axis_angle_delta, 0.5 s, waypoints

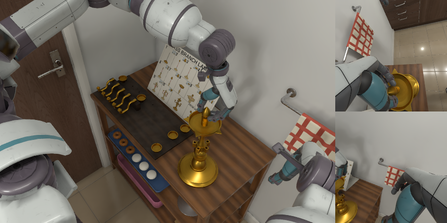R 565 -504 444, 0 35 -94, 100 2 1, 43, tips 21 15 153, 22 101 155, 9 55 93. L 606 -190 382, -22 40 -89, -44 78 45, 23, tips 22 -36 153, 34 -80 154, 8 -79 154. Base. Camera 61 -608 1117, 44 51 -74, 76 -65 0

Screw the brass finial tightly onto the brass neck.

right position: 0.0 0.0 0.0; rotation: 0.52 -0.85 -0.11 0.1; gripper: 4.2; thumb: 0.1 0.0 0.0; index: 0.0 0.1 0.0; middle: 0.0 0.0 0.0
left position: -0.3 0.0 0.0; rotation: 0.00 0.00 -1.00 61.5; gripper: 0.9; thumb: 0.0 -1.0 -0.2; index: -0.1 0.5 -0.1; middle: 0.0 0.6 -0.2
base: 0.0 0.0 0.0
